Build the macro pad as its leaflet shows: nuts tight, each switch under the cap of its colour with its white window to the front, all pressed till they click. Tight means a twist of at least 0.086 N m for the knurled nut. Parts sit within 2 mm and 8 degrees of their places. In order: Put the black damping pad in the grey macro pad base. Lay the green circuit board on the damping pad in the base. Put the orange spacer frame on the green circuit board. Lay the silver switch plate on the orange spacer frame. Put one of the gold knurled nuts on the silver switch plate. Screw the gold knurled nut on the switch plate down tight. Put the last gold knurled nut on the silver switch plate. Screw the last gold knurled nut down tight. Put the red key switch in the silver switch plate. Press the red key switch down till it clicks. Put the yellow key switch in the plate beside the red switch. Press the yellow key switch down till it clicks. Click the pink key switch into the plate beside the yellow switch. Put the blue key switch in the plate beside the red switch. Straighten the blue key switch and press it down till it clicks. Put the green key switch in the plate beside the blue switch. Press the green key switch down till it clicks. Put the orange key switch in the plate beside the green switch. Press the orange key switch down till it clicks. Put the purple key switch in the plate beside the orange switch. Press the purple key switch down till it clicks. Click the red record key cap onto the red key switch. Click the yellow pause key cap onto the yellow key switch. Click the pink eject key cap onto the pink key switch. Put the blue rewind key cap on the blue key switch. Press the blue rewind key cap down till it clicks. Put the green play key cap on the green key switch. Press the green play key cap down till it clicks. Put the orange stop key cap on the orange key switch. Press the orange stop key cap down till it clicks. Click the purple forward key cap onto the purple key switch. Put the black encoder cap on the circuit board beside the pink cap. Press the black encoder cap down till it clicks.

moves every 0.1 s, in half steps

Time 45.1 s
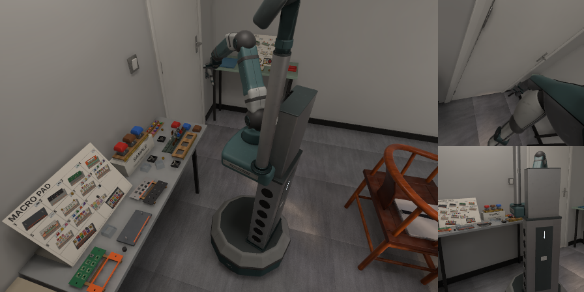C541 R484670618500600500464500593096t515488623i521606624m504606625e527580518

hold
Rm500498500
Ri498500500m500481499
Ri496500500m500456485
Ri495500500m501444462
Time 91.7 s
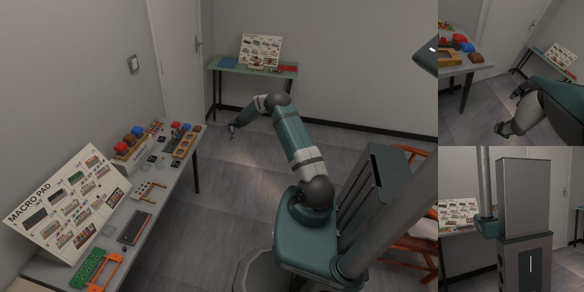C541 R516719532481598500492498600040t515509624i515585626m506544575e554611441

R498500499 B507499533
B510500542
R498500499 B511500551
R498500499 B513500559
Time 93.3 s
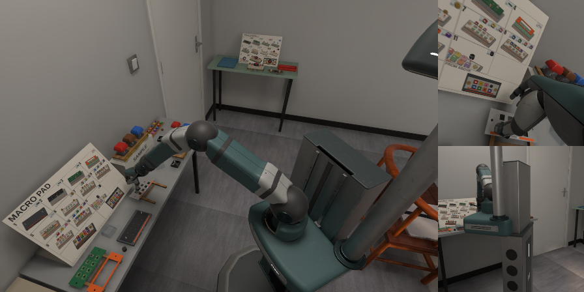C541 R393720424486598486422498563040t515509624i515585626m506544575e486611391

B518502584
B517502578
R502500501 B516501572
B515501564
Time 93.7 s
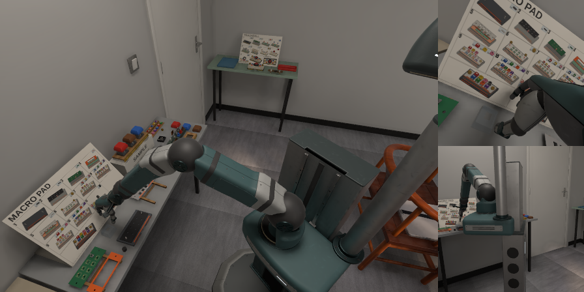C541 R379720388489598484412498547040t515509624i515585626m506544575e476611370

B513501558
B511501549
B509501540
R500500503 B507501531
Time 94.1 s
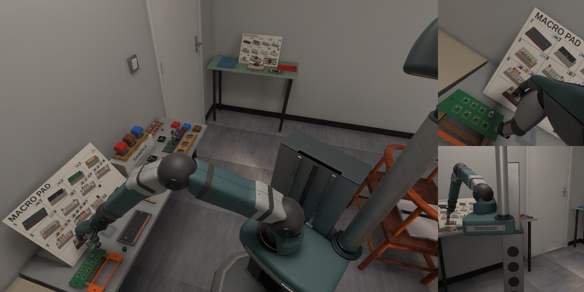C541 R374720356492598482406498533040t515509624i515585626m506544575e472611354

B505501521
B503501511
R500498503
hold
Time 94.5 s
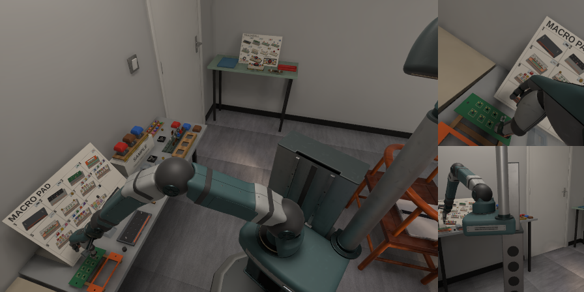C541 R373719350492598482405498530040t515509624i515585626m506544575e472611350

R500500500
hold
hold
hold
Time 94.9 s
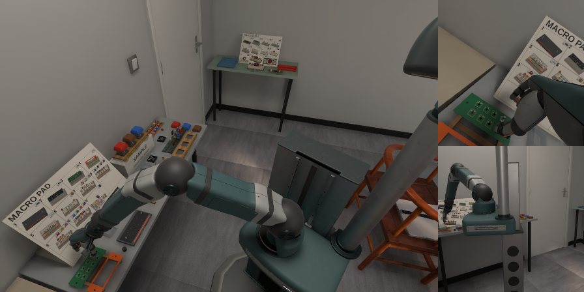C541 R373720350492598482405498531040t515509624i515585626m506544575e472611350

R500500487500498500500 B500500500
R501500474500496500500
R502500470500496500500
R502500473500496500500
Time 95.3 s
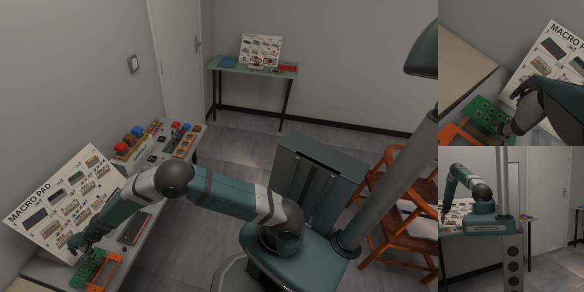C541 R373720346493598482404498528040t515509624i515585626m506544575e472611348

R501500483
hold
hold
hold
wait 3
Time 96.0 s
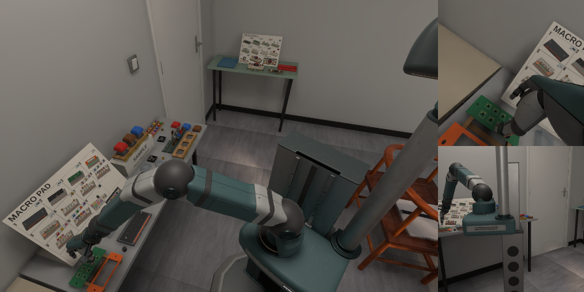C541 R373720344493598482404498528040t515509624i515585626m506544575e472611347

R500516500
R500532500
R500546500
R500546500
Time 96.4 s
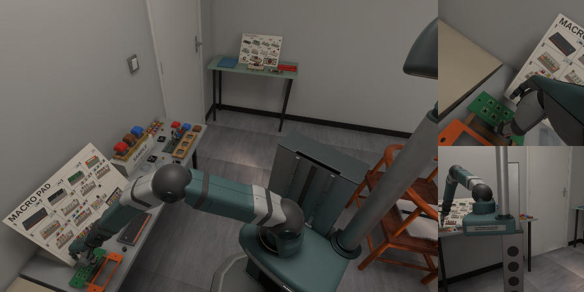C541 R373725344493598482404498528040t515509624i515585626m506544575e470614347

R502540501
R500528500
R502522501
R500518500
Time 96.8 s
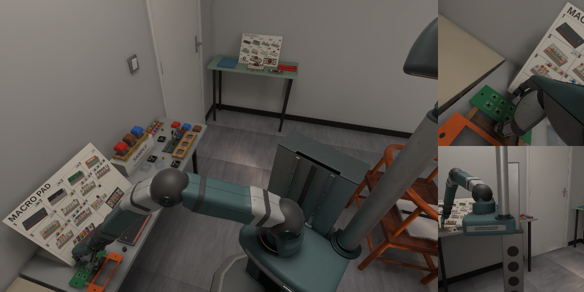C541 R373732344493598482404498528040t515509624i515585626m506544575e468619347

R500512500
R500504500
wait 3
Rt500504500i500496500
hold
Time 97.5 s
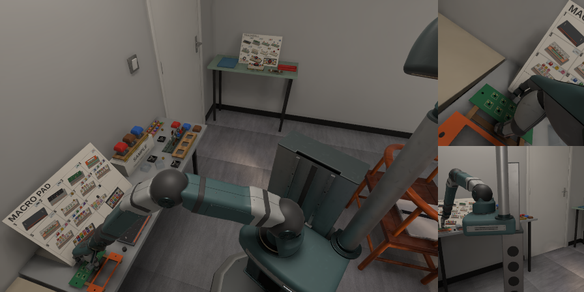C541 R373733344493598482404498528039t515509624i515583626m506544575e467620347

Ri500496500
Rt500504500i500495500
Rt500504500
Rt500501500i500499500
Rt500505500i500496500m500500498
Rt500506500m500500497
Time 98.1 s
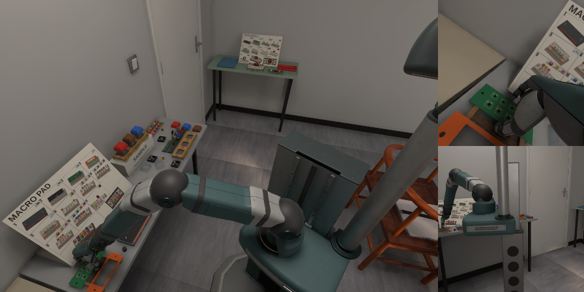C541 R373733344493598482404498528036t515510624i515579626m506544575e467620347

Rt500507500i500495499
Ri501495499m500500497
Rm500500497
Rt500507500m500500497
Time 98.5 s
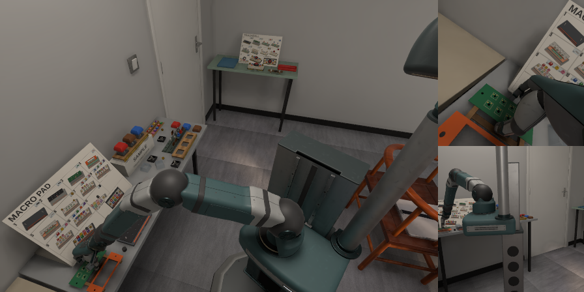C541 R373733344493598482404498528035t515510625i515577625m506544571e467620347

Rm500500497
hold
R500500500m500500498
R500498500
R500494500
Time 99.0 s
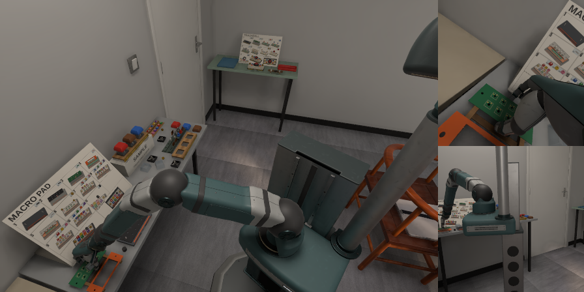C541 R373733344493598482404498528035t515511625i516578625m506544567e467620347

R500492500
R500492500
hold
hold
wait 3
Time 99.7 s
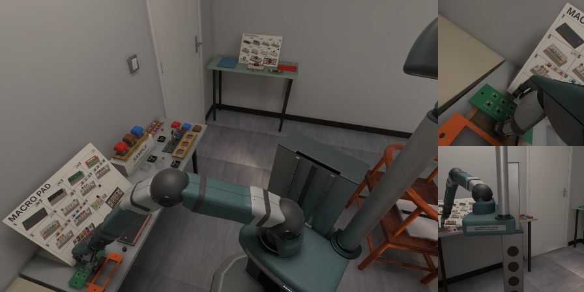C541 R373732344493598482404498528035t515511625i516578625m506544567e468619347

R500478500
R502458504500502500500
R508444522500504500500
R512448544500508500500
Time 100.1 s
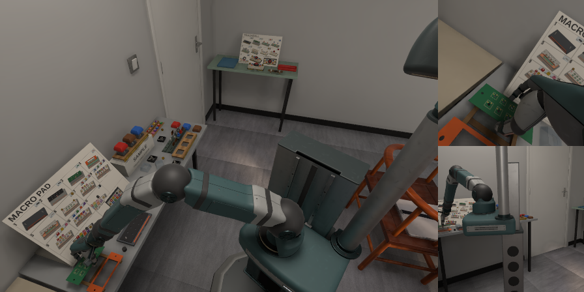C541 R373726345493598482404498528035t515511625i516578625m506544567e470614348

R521464572500512500500
R527486593500516497500
R531498604500518497500
R529500605500518500500
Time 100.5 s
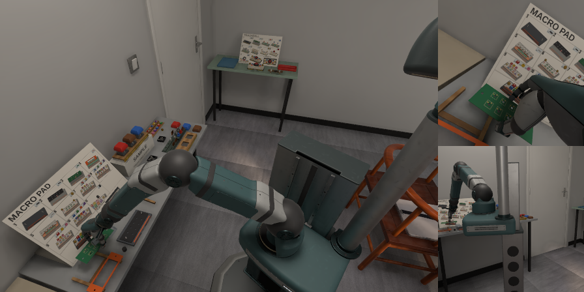C541 R379720363491598482408499539035t515511625i516578625m506544567e474608356

R531500604500518500500
R531500607501518498500t501507500i500495500
R531502607501518498500
R531500607500518500500
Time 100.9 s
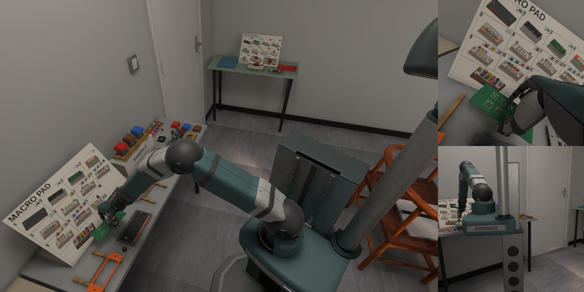C541 R385720385489598484414499550034t515512625i515579626m506544567e476607365

R532500605500518500500
R534500606500518500500
R532500608501518498500
R532500605501518498500
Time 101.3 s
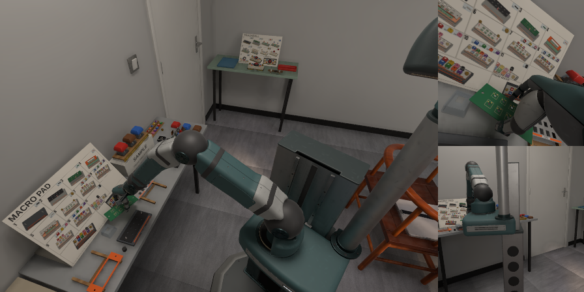C541 R391720406487598485421499561034t516512625i515579626m506544567e480607374

R530500601500516500500
R528498591502516501500
R522498573500512500500
R516500553500508500500
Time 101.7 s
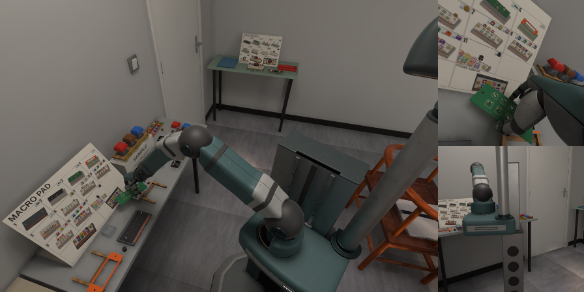C541 R396720424486598487428499570034t516512625i515579626m506544567e482609382

R510500529
hold
hold
R502500501500500500500
hold
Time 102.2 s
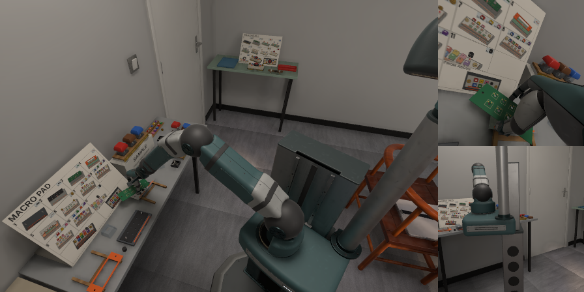C541 R397720428486598487429499571034t516512625i515579626m506544567e483609383

R500500500
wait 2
B498500504
B490500514
B479499529
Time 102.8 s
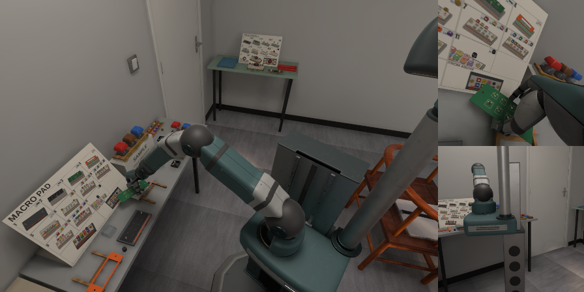C541 R397720425486598487428499569034t516512625i515579626m506544567e483609383

R502498501 B468499544
R501498498 B460498556
B453497566
R500500497 B448497574
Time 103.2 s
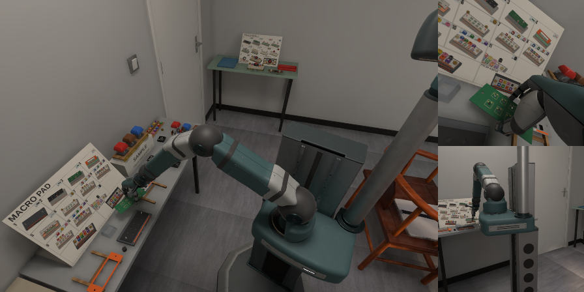C541 R398720410489598485417499556034t516512625i515579626m506544567e490609384

B446496574
Rt500505499 B446496575
B449497571
B455497561
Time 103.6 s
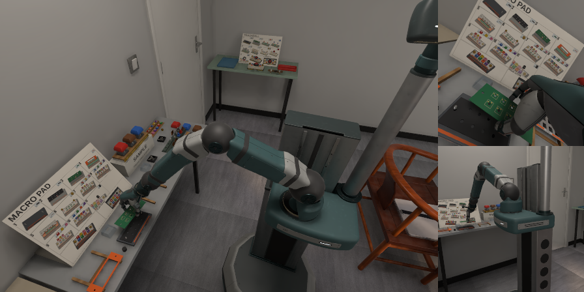C541 R403720394492598483407499537034t515512624i515579626m506544567e498609387

B462498552
B472499539
R500500500 B483499523
R499500502
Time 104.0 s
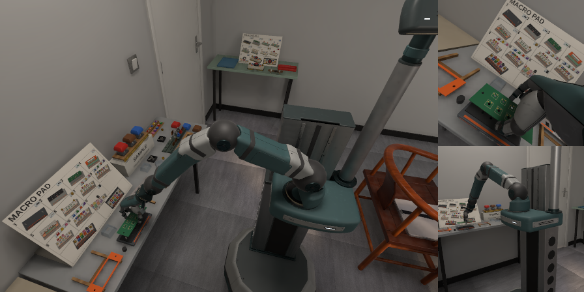C541 R407720387494598482404499528034t515512624i515579626m506544567e503609389

R499500502
hold
hold
R500512500
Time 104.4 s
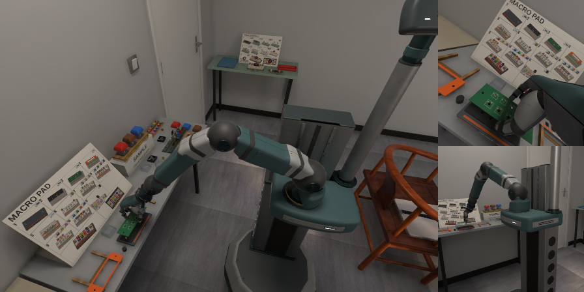C541 R407720387494598482404499528034t515512624i515579626m506544567e503609389

R500524497
R500530497
R500522497
R501514498
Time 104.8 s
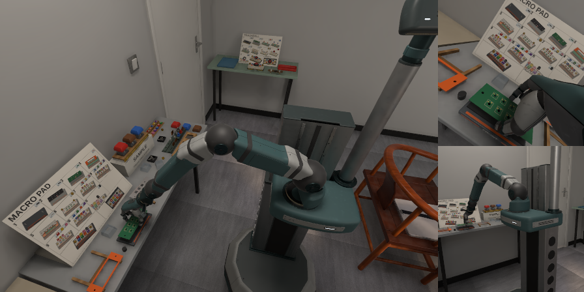C541 R407725386494598482404499528034t515512624i515579626m506544567e501613389

hold
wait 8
R499498502
hold
hold
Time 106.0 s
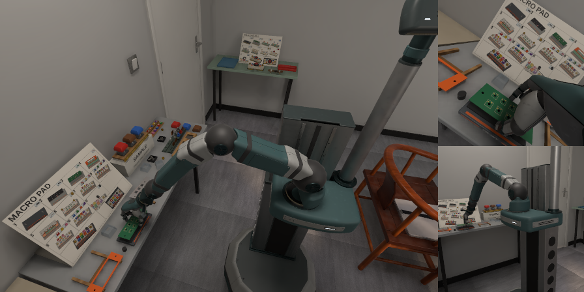C541 R406726386494598482404499528034t515512624i515579626m506544567e501613389

hold
R500502500503498500500
R500504500503496500500
hold
R500502500
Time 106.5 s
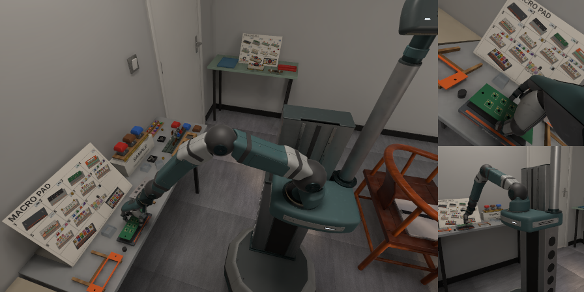C541 R406726387494598483404499526034t515512624i515579626m506544567e501614389

hold
hold
hold
hold
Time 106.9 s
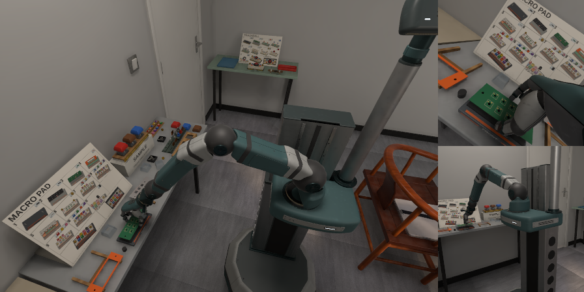C541 R406727387494598483404499526034t515512624i515579626m506544567e501614389

hold
R500504500
R501508498
R501510498
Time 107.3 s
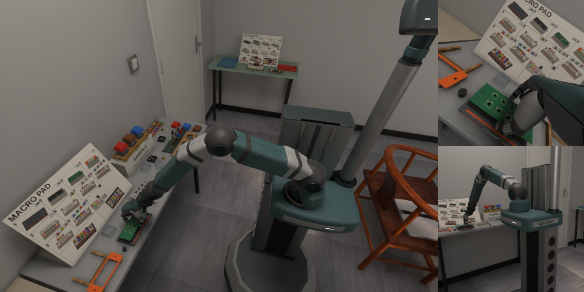C541 R406728386494598483404499526034t515512624i515579626m506544567e501614389

R501508498
R500506500
hold
hold
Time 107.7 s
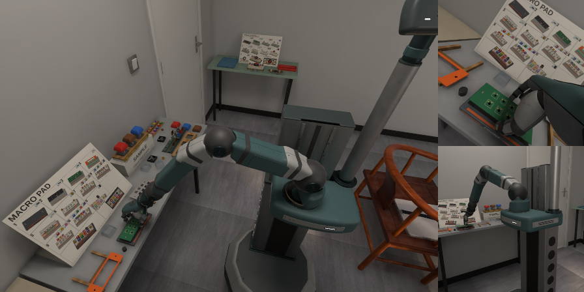C541 R406729386494598483404499526034t515512624i515579626m506544567e500615389

hold
hold
Rt499503500i500497500
Rt499500500i500499500
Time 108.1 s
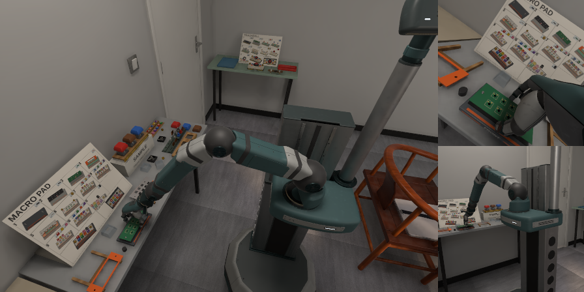C541 R406729386494598483404499526035t515512624i515579626m506544567e500615389

Rt500498500i500502500
Rt500496500i500504500
Rt501496500i500504500
Rt500498500i500504500m500500501
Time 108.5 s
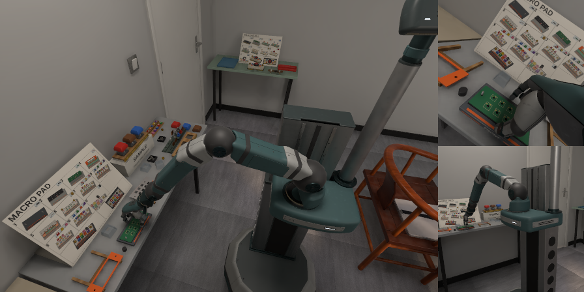C541 R406729386494598483404499526040t515508624i515583626m506544567e500615389

Rm500500504
Rt500501500m500500505
R502498501m500500505
Rm500500504
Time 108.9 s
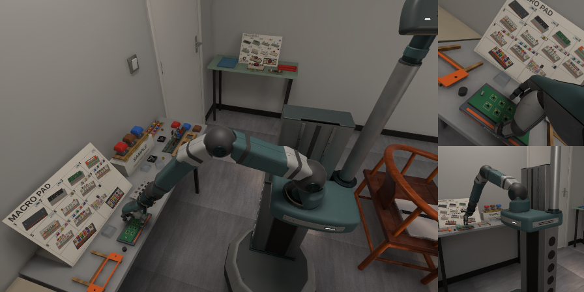C541 R407728386494598483404499526041t515508624i515585626m506544572e500615389

R500496500
R500492500
R500486500
R501484498
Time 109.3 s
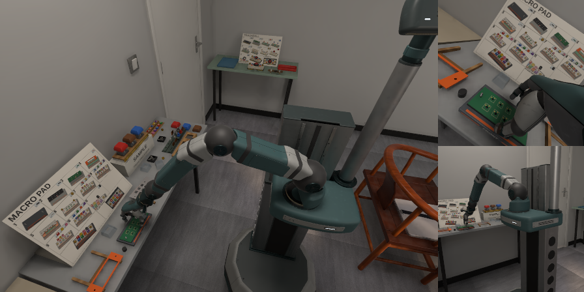C541 R407727386494598483404499526041t515508624i515585626m506544574e501614389

R501484498
R500484500
R499488502
hold
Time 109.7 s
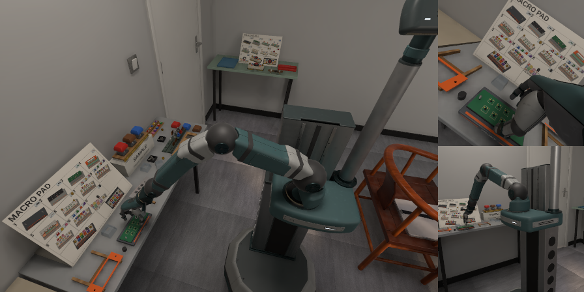C541 R407724386494598483404499526041t515508624i515585626m506544574e502612389

hold
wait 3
R497490500499500502500
R494480501
R490476499499502502500
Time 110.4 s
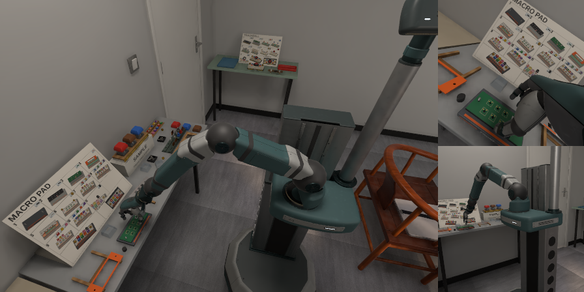C541 R406722386493598483404498527041t515508624i515585626m506544574e502611389

R489482501
R492490501
hold
hold
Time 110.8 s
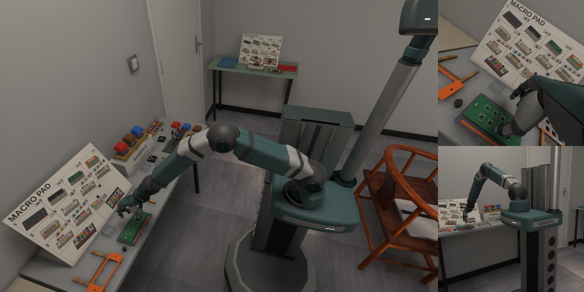C541 R404720387493598482404498527041t515508624i515585626m506544574e502610389

hold
hold
B503500500
B513500500
B528500501
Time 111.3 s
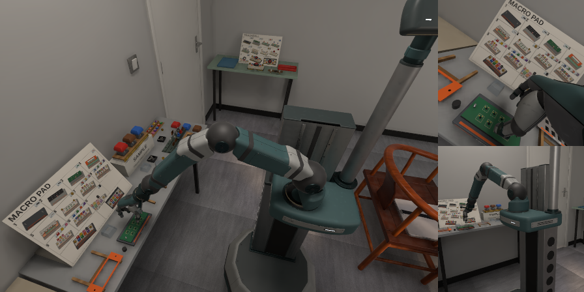C541 R403719387493598482404498529041t515508624i515585626m506544574e502610388

B542500506
B553501509
B560501509
B562502508
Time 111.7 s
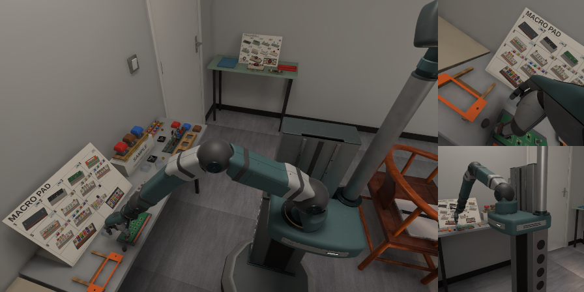C541 R399720367493598482404498529041t515508624i515585626m506544574e497610368

B560502506
B555502504
B546502502
B534502502
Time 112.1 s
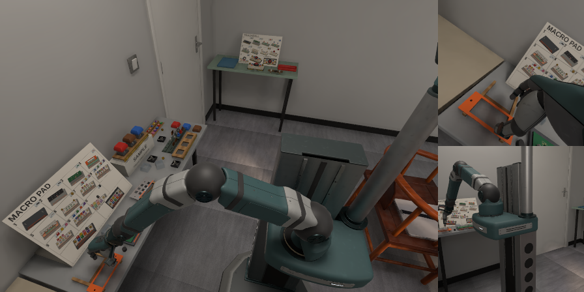C541 R393720343493598483404498528041t515508624i515585626m506544574e491610346

B519502500
hold
hold
hold
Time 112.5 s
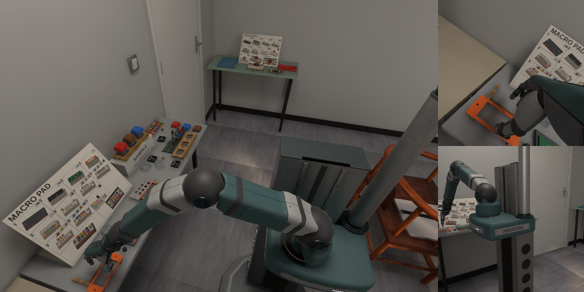C541 R392720339493598482404498527041t515508624i515585626m506544574e490610341

hold
hold
hold
hold
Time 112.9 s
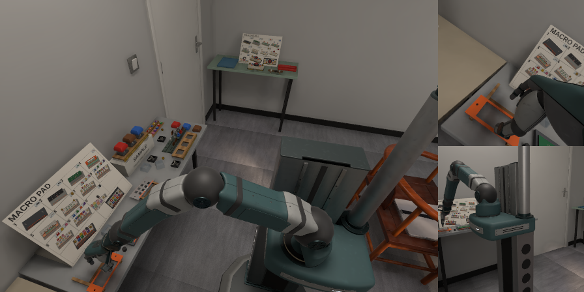C541 R392720339493598482404498528041t515508624i515585626m506544574e490610341

hold
R501500498 B500500500
R503500497
R503500497
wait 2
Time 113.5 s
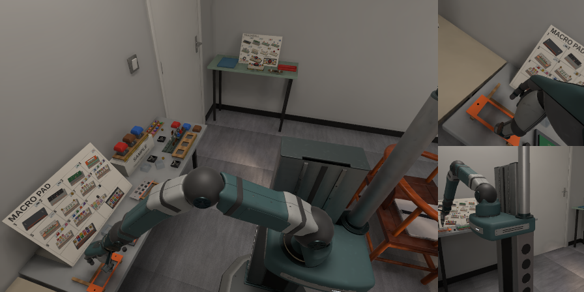C541 R392720338493598482404498527041t515508624i515585626m506544574e490610341

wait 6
R501500498
hold
hold
hold
R500516500
R500532500
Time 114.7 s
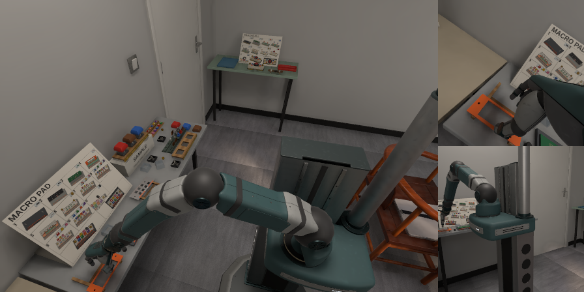C541 R393722338493598482404498527041t515508624i515585626m506544574e490611341

R498544499
R498546499
R500538500
R501528498
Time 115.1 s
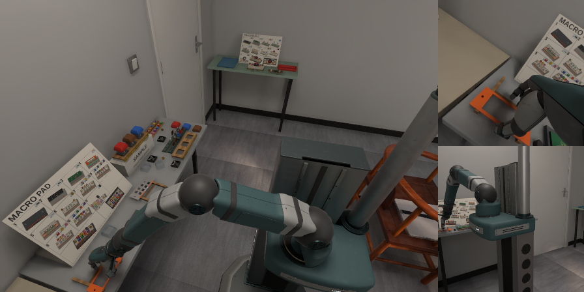C541 R392730338493598482404498527040t515508624i515585626m506544574e487617341

R501520498
R500516500
R499510502
hold
